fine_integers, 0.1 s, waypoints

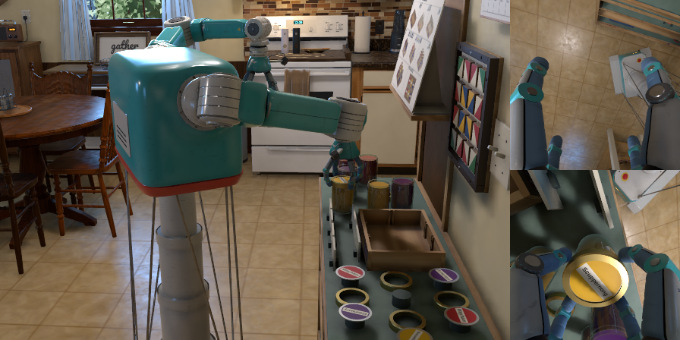R 499 -25 103, 0 1 -100, 6 100 1, 72, tips 0 -43 123, 44 0 122, 0 42 123, -42 0 123. L 390 342 308, 0 0 -100, 53 -85 0, 126, tips 0 73 123, 73 0 123, 0 -73 123, -73 0 123. Base. Camera -349 -1399 687, 36 87 -32, 92 -39 -2
49858,-2505,10320,900,31392,108,7231,0,-4340,12267,4364,0,12249,0,4231,12289,-4197,0,12252,38999,34223,30782,30205,8583,-47,12610,0,7273,12312,7280,0,12308,0,-7279,12309,-7280,0,12308,0,0,0

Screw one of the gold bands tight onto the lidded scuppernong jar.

49870,-2508,10306,884,31385,115,8279,0,-4712,12270,4785,0,12249,0,4755,12288,-4681,0,12252,38961,34278,30777,30270,8404,-62,12610,0,7274,12311,7281,0,12307,0,-7281,12307,-7280,0,12308,1,-1,-3
